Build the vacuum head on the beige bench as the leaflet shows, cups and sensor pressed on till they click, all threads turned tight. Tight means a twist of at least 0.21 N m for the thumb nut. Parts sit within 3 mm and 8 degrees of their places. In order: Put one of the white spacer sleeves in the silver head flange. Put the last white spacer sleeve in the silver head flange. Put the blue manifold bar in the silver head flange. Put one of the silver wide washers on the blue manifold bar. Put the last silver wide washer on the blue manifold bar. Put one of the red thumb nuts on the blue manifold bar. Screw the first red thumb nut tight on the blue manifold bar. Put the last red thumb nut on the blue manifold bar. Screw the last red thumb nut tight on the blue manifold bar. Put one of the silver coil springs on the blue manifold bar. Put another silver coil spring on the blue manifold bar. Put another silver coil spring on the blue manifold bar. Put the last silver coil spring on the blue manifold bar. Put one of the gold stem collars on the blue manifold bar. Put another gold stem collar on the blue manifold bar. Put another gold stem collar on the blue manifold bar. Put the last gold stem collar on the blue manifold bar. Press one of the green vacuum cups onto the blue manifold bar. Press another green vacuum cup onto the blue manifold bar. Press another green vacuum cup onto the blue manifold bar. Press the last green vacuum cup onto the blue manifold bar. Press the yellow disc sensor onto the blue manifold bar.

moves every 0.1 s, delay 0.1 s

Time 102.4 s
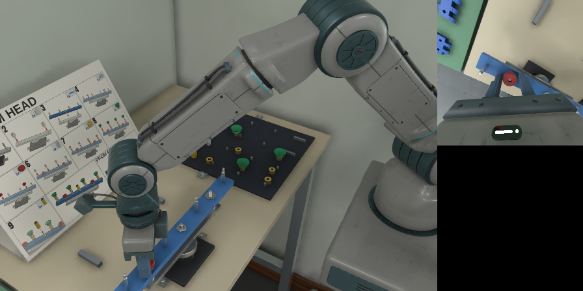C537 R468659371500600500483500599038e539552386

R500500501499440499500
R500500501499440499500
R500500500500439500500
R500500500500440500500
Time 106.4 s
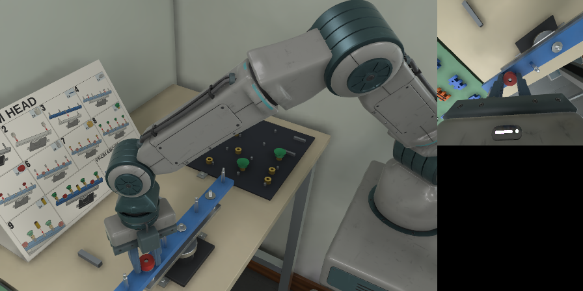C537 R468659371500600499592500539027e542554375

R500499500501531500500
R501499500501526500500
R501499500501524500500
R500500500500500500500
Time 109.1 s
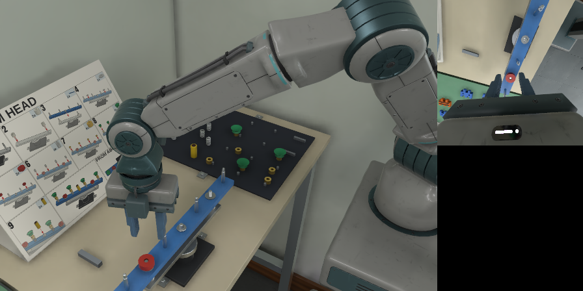C537 R469644380500600499599500490038e548548377

R509496558500482500500
R509503558500482499500
R509507558500483499500e495497524
R509510557500483500500
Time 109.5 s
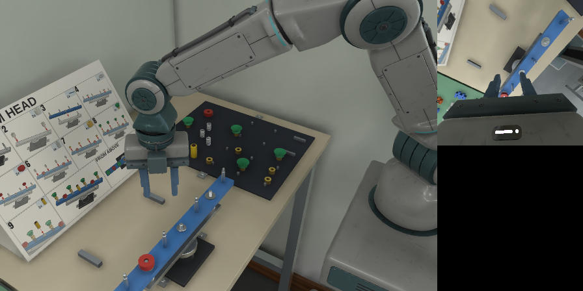C537 R472642403500600499599500514042e549543390

R509511557500482500500
R509511557500482500500
R509512557500482500500
R510512557500482500500
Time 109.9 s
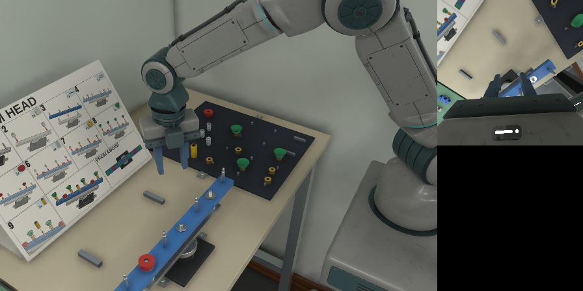C537 R476646426500600499592501538042e546542400

R509512557500482500500
R509512557500483500500
R509512557501483500500
R509512557501482500500
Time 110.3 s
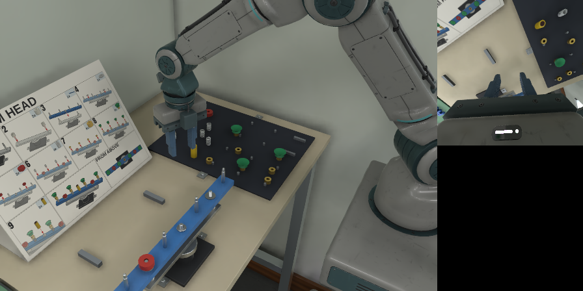C537 R479651448500600499580501559042e543544413

R509512557500482500500
R509513557500482500500e492513534
R509512557500483500500e493514534
R509512556500483500500e495516535
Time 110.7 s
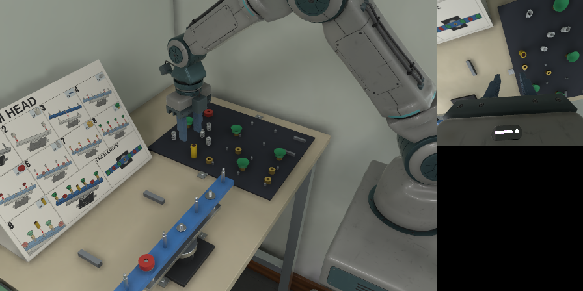C537 R482656471500600499563500577042e540549427

R509512557500482500500e497517538
R510512557500482500500e498519538
R509512557500482500500
R509513556500483501500
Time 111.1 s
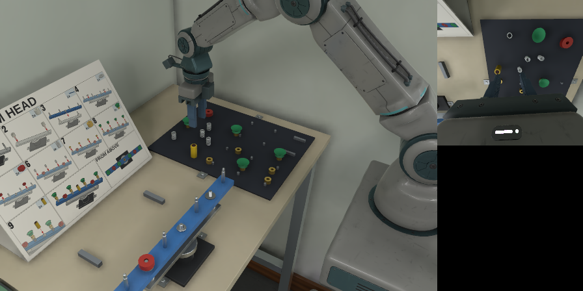C537 R486661494500600500543500591042e538556441

R509513557500483501500
R509512556500483500500
R509512555500483500500
R508512549500486500500
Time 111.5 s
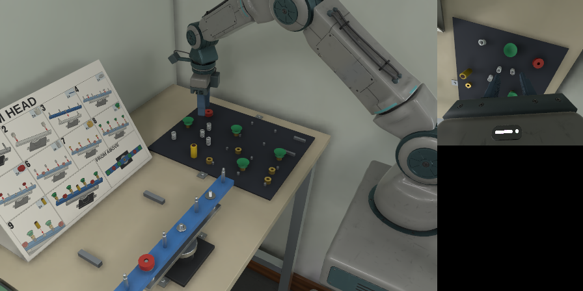C537 R489665517500600499520501598042e538566458

R507512541500489501500
R504511526
R502510513501498500500
R500506504
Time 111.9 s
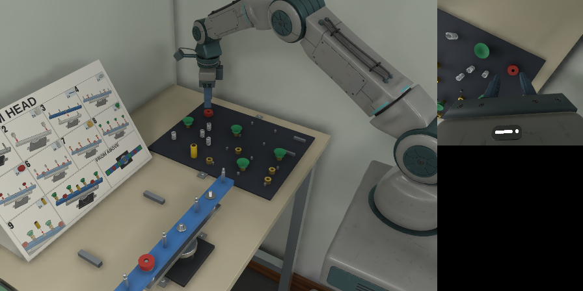C537 R492670534500600499504501600042e540577470

hold
hold
hold
hold
R500505500
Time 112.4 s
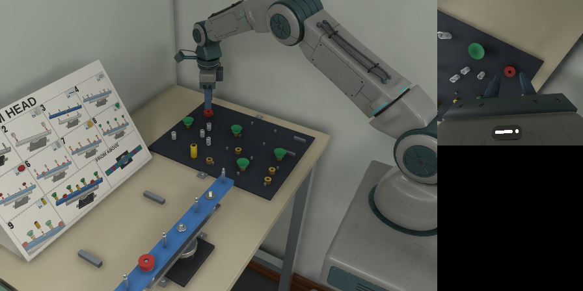C537 R492672535500600500504500600042e540578470

R500511500
R500518500
R500520500
R501518500
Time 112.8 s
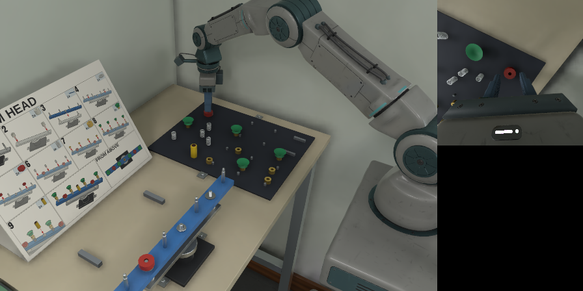C537 R492675535500600500504500600042e539580471

R500513500
R500508500
R500504500
R500501500
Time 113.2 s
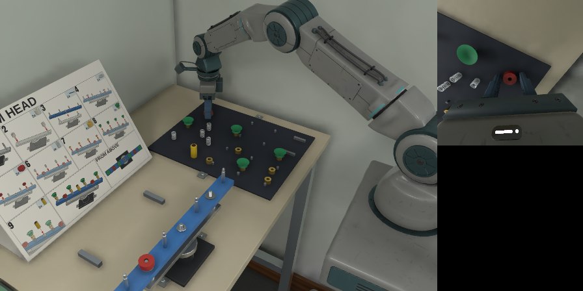C537 R492681535500600500504500600042e539583472

R500500500500500501460
R500500500500500500460
R500499500500500500464
hold
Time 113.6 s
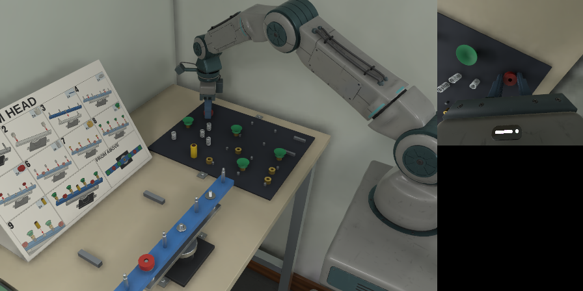C537 R492682535500600500504500600029e539583472

hold
hold
R501493499
R501485495
R500476484500496500500
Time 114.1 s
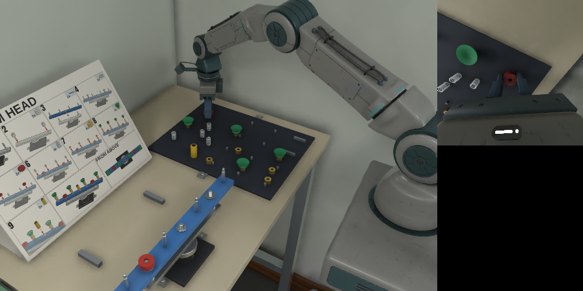C537 R492681534500600500504500600029e539583472

R500472471500492500500
R500473461500486500500
R501478455500482500500e505462471
R502484453499480499500
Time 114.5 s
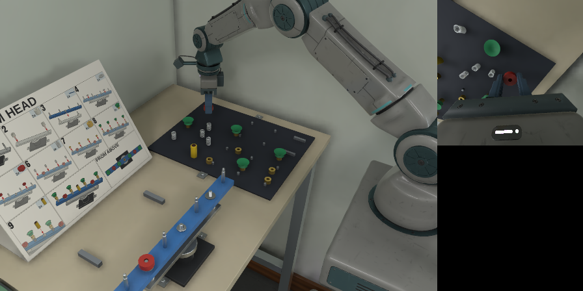C537 R492671525499600500494500600029e541570465

R501486451499479499500
R501486451500479500500
R502486452500480500500
R502486451499480500500
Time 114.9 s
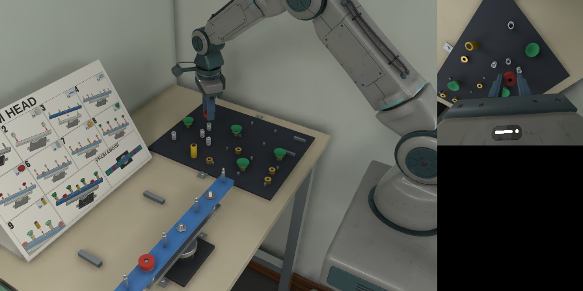C537 R493665505500600500466500594029e544557454

R501487452499479499500
R501487452500479500500
R501487452500480500500
R501487451500480500500
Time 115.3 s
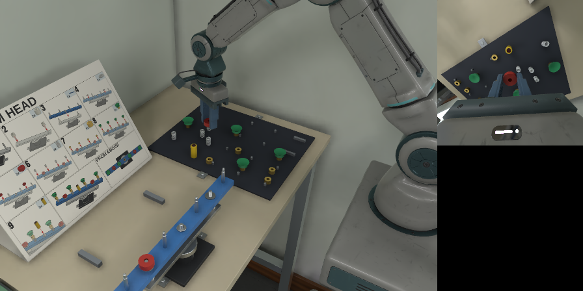C537 R493660486500600500440500580029e549547445

R501487451499480499500
R501487451500479499500
R501487451500479500500
R502487452500480500500
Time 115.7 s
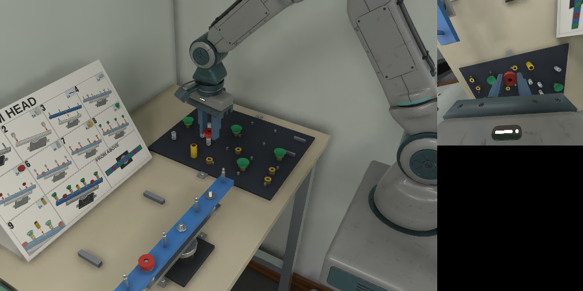C537 R494655466500600501420500561029e554540436

R502487452499480500500
R501487451499480499500
R501487451500480499500
R501488451500479500500
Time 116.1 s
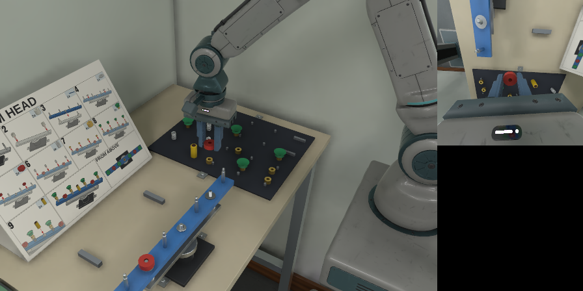C537 R495650447500600501407500536029e560535428

R501490452500479500500
R501495454499480500500
R501503457500480500500
R501512468500483500500
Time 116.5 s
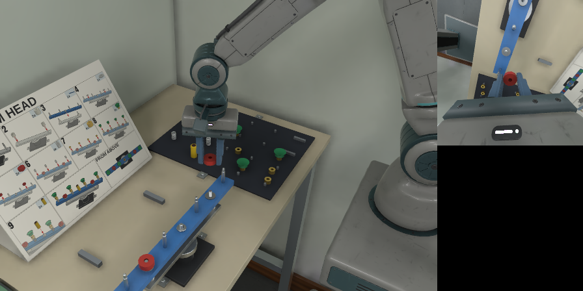C537 R496646428500600501400500508029e564532422

R500519480500488500500
R500519492499494500500e488505498
R500514498
hold
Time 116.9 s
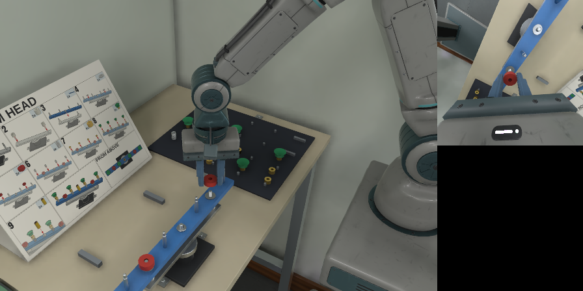C537 R496652418500600501401500490029e560534420

hold
R500500501
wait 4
R500501500
R500502500
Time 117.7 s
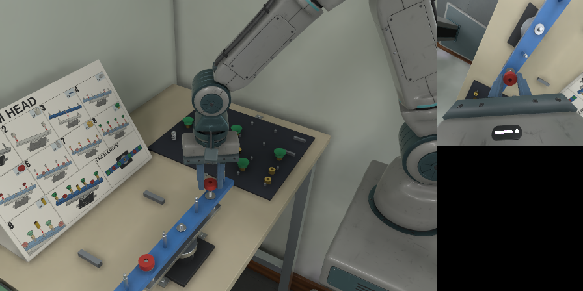C537 R496653418500600501401500490029e559534420

R500504500
R500504500
R500505500
R500504500
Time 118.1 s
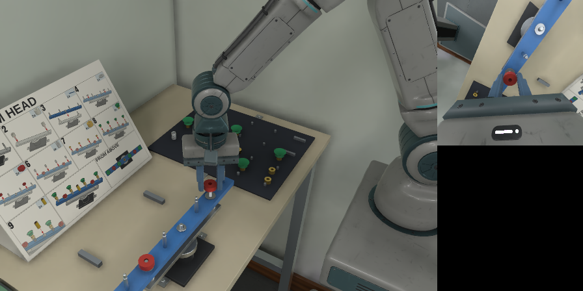C537 R496655418500600501401500490029e558535420

R501505500
R500504500
R500505501
R500504500
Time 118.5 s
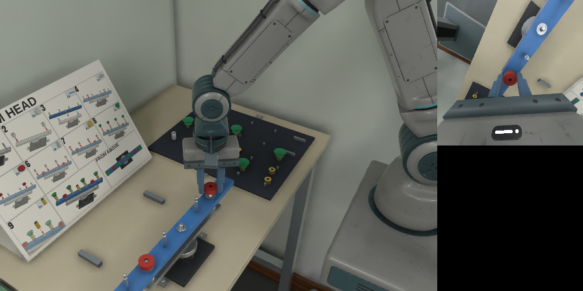C537 R496657418500600500401500490029e557535420

R500504501
hold
hold
R500501501501514500500
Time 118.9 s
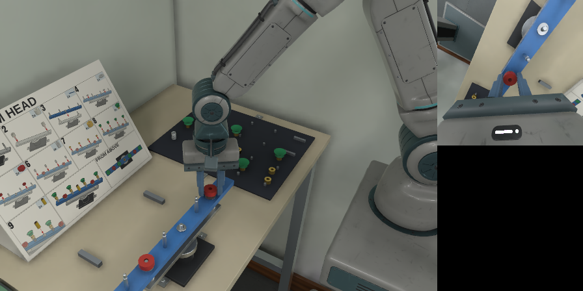C537 R496658418500600500401500490029e556536420

R500501501501531500500
R500501501501548500500
R500501501501558501500
R500501501501563501500
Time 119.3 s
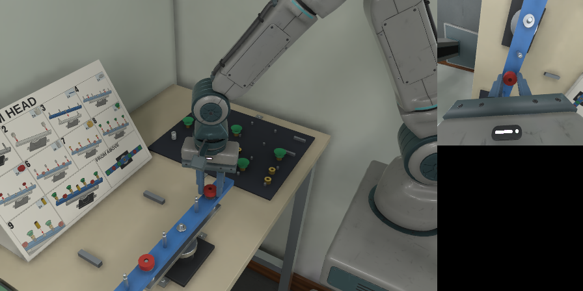C537 R496658418500600501403500525029e556536418

R500501501501564501500
R500501501501564501500
R500500501501565501500
R500500501501565501500
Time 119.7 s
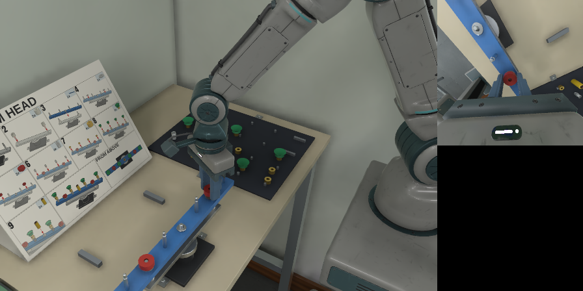C537 R496658418500600500456500590029e555536412

R500500500502565501500
R500500500502564501500e499502478
R500500500502564501500
R500500500502563501500
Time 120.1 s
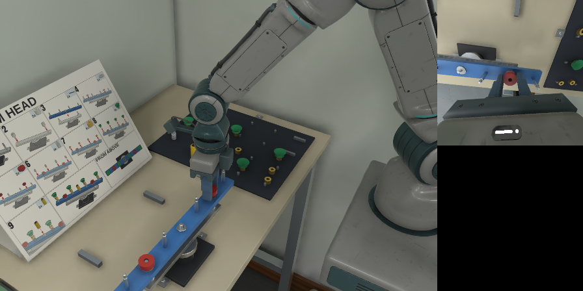C537 R496658418500600500543500590029e555536405

R500500500502563501500
R500500501501564501500
R500500501501564501500
R500500501501564501500
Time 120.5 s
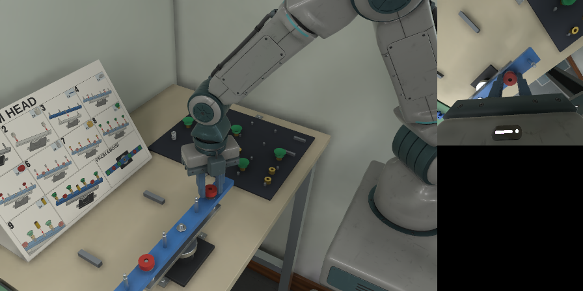C537 R496658418500600501597500525029e554537398

R500500501501563502500e497507476
R499500501501564502500
R499500501501562502500
R499499501501554502500
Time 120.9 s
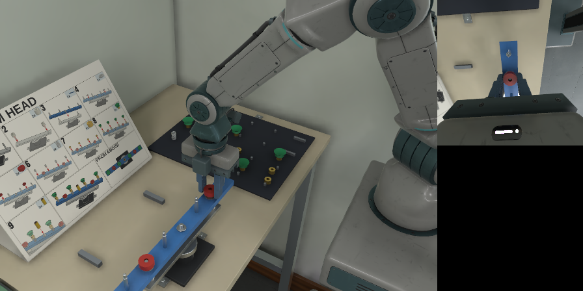C537 R496658418501600500581500441029e553540389

R499499501502542502500
R499499501502525502500
hold
hold
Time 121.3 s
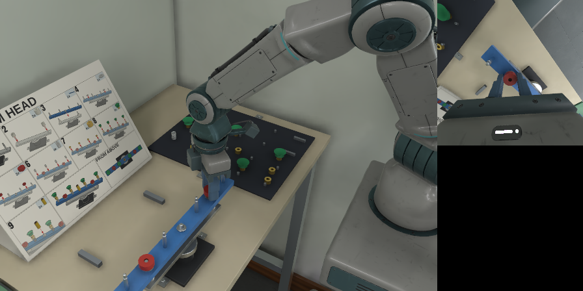C537 R496658418500600500533500406029e552543383

hold
R499500501500486500510
R499500501500471500500
R500500501500455500500
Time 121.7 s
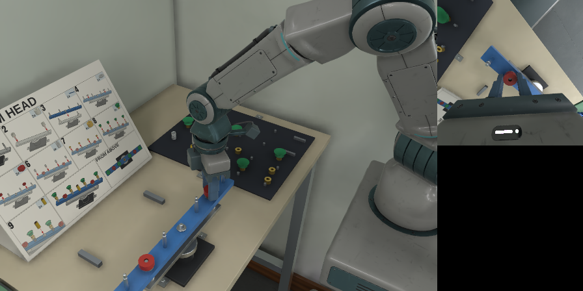C537 R496658418500600500536500407031e552542383

R501500500500445500500
R501500500500440499500
R500500500500440499500
R500500500500440499500
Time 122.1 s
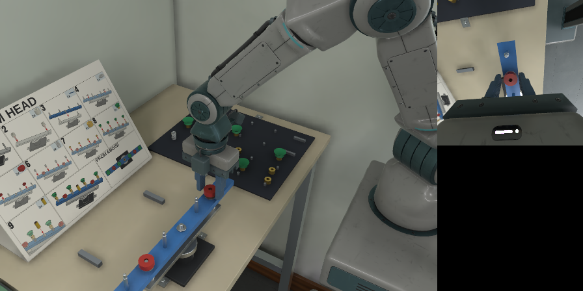C537 R496658418500600501588500453038e553539391

R500500500500440499500
R501500501500440499500e502497516
R500500500499440499500
R500500500499440499500
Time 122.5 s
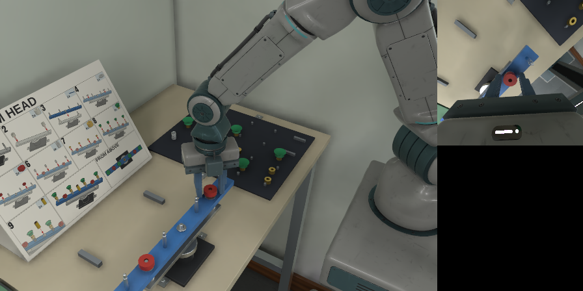C537 R496658418500600501594500533038e554537398

R500500500499440499500
R500500500500440499500
R500500500500440499500
R500500500500440499500
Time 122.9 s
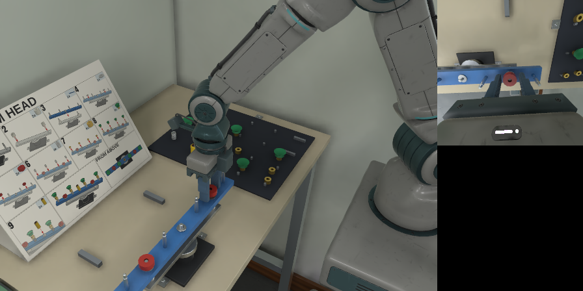C537 R496658418500600501539499592038e555536405

R500500500499440499500
R501500500499440499500
R500500500500440499500e501499512
R500500500500440499500
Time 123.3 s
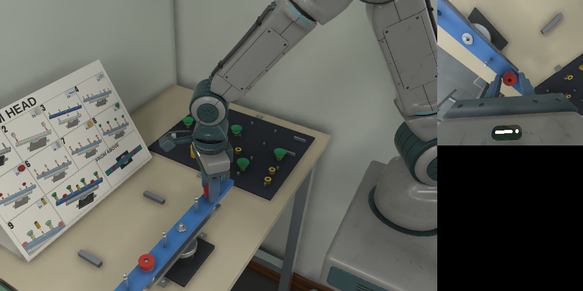C537 R496658418500600501458499591038e555536412

R500500499500440499500
R500500500499440499500
R500500501499440499500
R500500501499440499500
